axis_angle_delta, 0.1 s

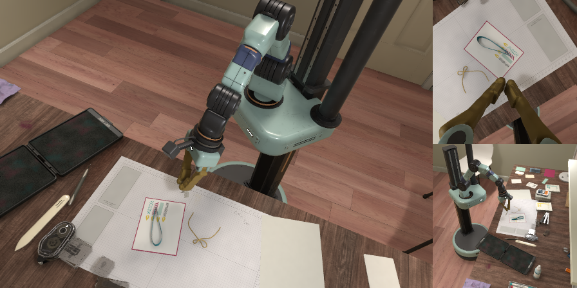R 391 181 69, 34 8 -94, -12 -98 -13, 1. Camera 589 541 700, -38 -52 -76, -88 46 12

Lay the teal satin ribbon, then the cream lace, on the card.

position: 2.2 0.1 0.3; rotation: 0.13 -0.03 -0.99 15.8; gripper: 0.5
